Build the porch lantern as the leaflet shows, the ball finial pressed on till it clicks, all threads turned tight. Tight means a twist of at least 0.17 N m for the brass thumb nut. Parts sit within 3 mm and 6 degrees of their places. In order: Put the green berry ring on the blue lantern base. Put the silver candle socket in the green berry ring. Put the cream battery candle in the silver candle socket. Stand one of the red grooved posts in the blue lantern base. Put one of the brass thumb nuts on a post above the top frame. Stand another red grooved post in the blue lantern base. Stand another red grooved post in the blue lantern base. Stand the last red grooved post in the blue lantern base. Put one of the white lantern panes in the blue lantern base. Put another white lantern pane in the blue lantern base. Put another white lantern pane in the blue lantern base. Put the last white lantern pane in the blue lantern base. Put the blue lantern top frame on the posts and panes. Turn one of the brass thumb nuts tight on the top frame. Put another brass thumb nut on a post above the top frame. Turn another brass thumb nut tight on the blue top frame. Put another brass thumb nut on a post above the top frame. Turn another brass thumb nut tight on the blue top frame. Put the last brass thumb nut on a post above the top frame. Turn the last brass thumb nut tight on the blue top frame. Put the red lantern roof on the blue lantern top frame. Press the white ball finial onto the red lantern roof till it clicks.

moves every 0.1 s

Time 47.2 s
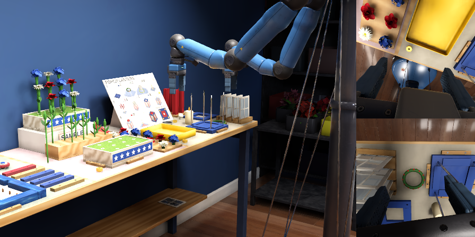C512 R572592897500600500460500409094e631559849 L501583814500600500541500591094e563540767

R500500500500500500493
R499504501
R497511503501502501474
R492524507501504501500
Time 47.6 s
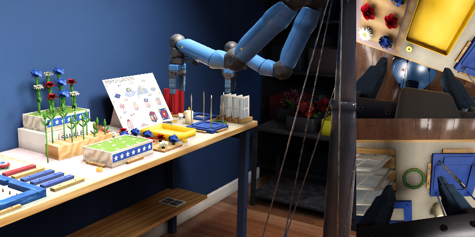C512 R571596898499600501458500409068e631559849 L501583814500600500541500591094e563540767

R487540512500505500474
R484549515499506499500
R482552516500507500475 L500500500
R483551515500508501500
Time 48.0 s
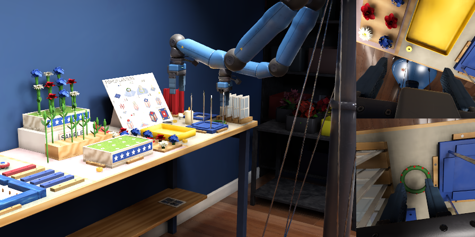C512 R564618904500600500449500414029e626556853 L501583814500600500541500591094e563540767

R484548514500507501500
R487539512501506500493
R491527509501504500500
R494516505
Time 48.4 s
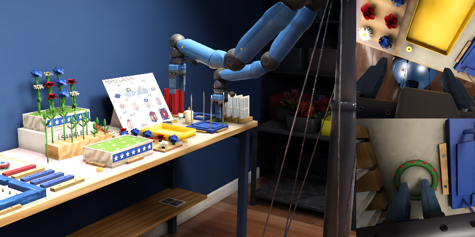C512 R559633909501600500443500418022e617549860 L501583814500600500541500591094e563540767

R497506502500501501500
hold
hold
hold
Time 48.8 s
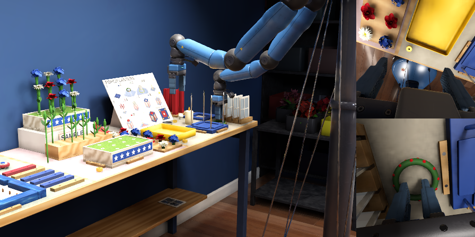C512 R558634909500600500442500418022e616548861 L501583814500600500541500591094e563540767

hold
R501509500
R501518499
R501517500501500501500
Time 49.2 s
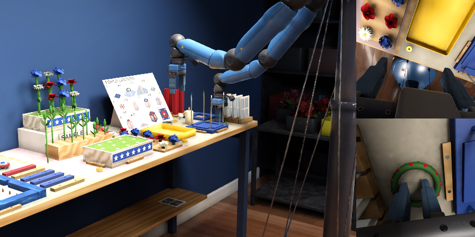C512 R558639909500600500442500418022e615546863 L501583814500600500541500591094e563540767

R500512500
R500507500500500500500
R500501500500500500521
R500501500
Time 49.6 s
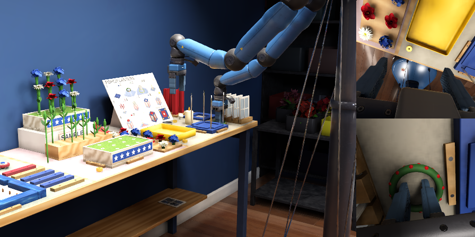C512 R559642909499600500442500418022e613545864 L501583814500600500541500591094e563540767

R500502500
hold
hold
hold
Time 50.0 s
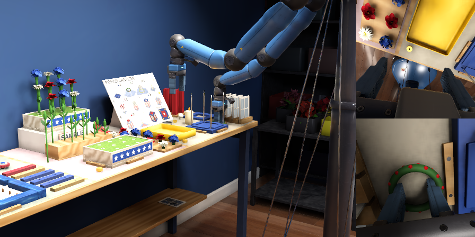C512 R558642909499600500442500418038e613545864 L501583814500600500540500591094e563540767

R500490499 L502498491500498502500
R499476496500500501500 L504496479500495504500
R498463491501500503500 L507494468501493506500
R498455487502500505500 L508492461502492508500
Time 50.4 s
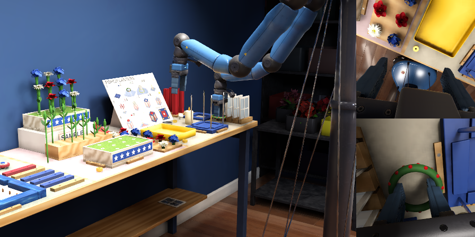C512 R558630907496600501442499419038e619551858 L503581804493600501533502594094e568546761

R492456477502500505500 L509491454503490509500
R483464466502499505500 L508491451503489511500
R475477459 L508491449503489511500
R470491455500499501500 L508491448502489510500
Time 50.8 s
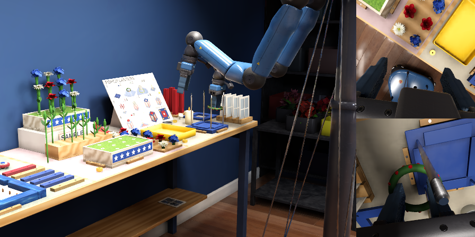C512 R551617894490599504443498418038e624556849 L507577785478598503519501598094e581557748

R470507460499499498500 L509491448502488508500
R475522468498499495500 L510491447502488507500
R483524478497500494500 L510490445501488506500
R492518486498501495500 L510490445501488506500
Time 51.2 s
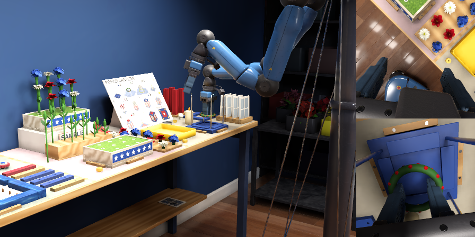C512 R540625879498600501443500418038e615553846 L512572758465594501499499600094e592563737

R497510493499500497500 L511490446502488505500
L512490446503489504500
L511490448503490505500
L509491453503490506500
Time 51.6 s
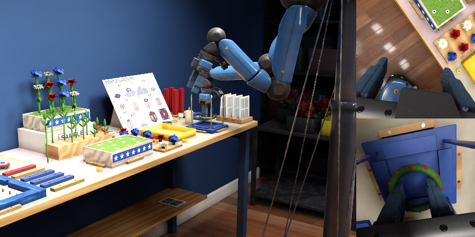C512 R540627877500600501443500418038e612551847 L517568735458591499483493598094e602565730

L507494463503492505500
L504496475502495504500
L501497487500497502500
hold
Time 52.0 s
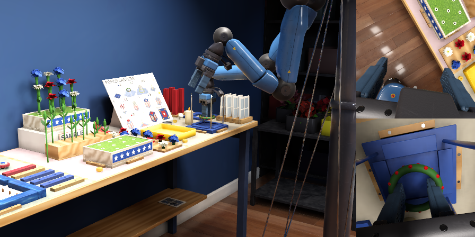C512 R540627877499600501443500418038e612551847 L519566726454589498476489597094e607565728

L500500500500500500500
hold
hold
R501507499
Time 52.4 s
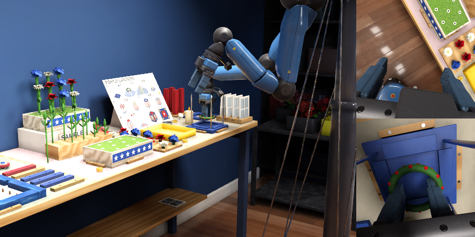C512 R540627877499600501443500418038e612551847 L519566726454589499476489597094e607565728

R502515498
R501518499
R500517500
R500513500
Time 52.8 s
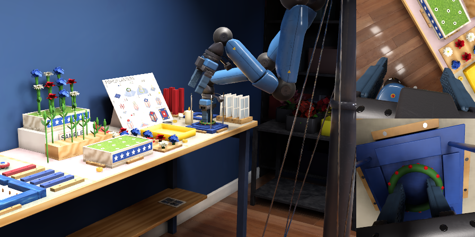C512 R540635877500600500443500418038e610550847 L519566726454589499476489597094e607565728

R500509500
hold
R500501500
hold
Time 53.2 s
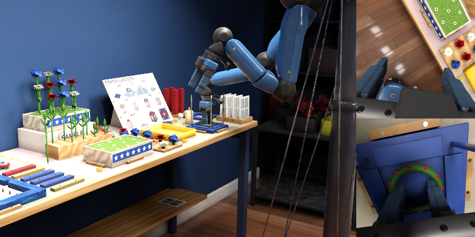C512 R540637877499600501443500418038e609549848 L519566726454589499476489597094e607565728

hold
R500500500500501500490
hold
R500500500500500500500
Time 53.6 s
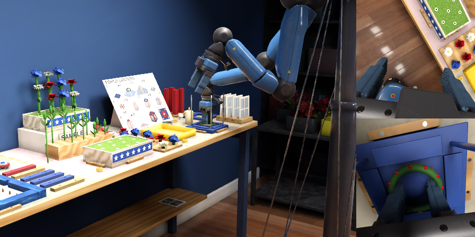C512 R540637877499600500443500418038e609549848 L519566726454589499476489597094e607565728

hold
hold
hold
R500498500
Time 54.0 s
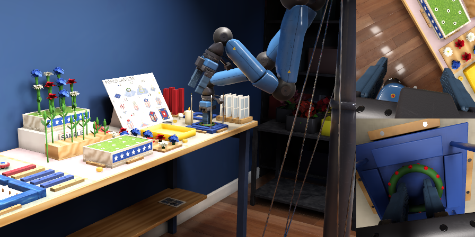C512 R540636877500600500443500418028e609549848 L519566726454589499476489597094e607565728

R500486500
R500471500500501500500
R501460499498509500500
R500454498497518501507
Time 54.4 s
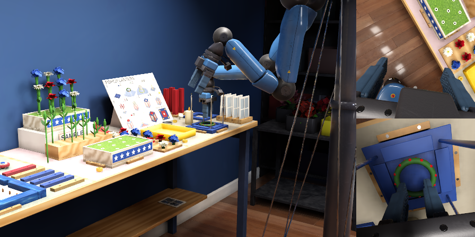C512 R540623877499600499435498424028e613552846 L519566726454589499476489597094e607565728

R497450494495525501500
R494448489494529500525
R491448483493531499500
R489451478493531499517
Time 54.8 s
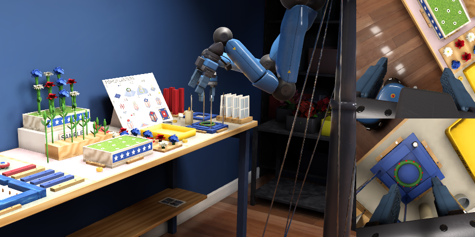C512 R537601871496600491409493459060e613552846 L519566726454589499476489597094e607565728

R489457479494527499500
R491465482495522499504
R495475488496516499500
R497484493497510499500
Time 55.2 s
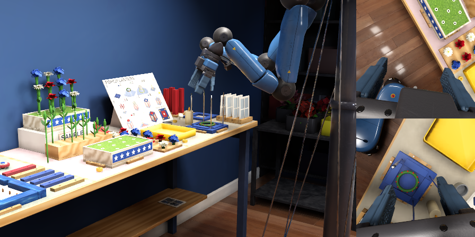C512 R534587864494599486401492488070e610550845 L519566726454589499476489597094e607565728

R498492496
hold
hold
hold
B502501499
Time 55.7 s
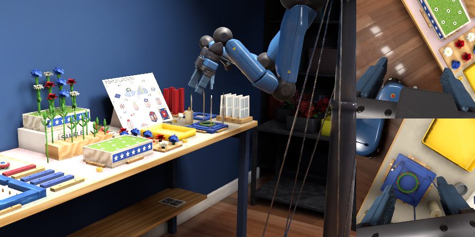C512 R534586864494599485401493490070e609550845 L519566726454589499476489597094e607565728

B506503497
B511505496
B515506494
B519508492
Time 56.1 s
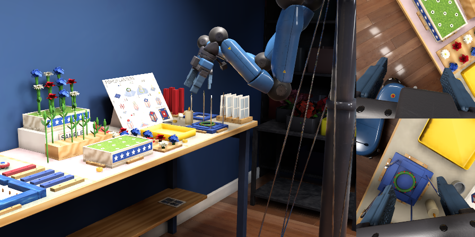C512 R530586865494599485401492492070e606550846 L513566728454589500478489597094e602565729

B522509490
B525511489
B528512488
B531513487
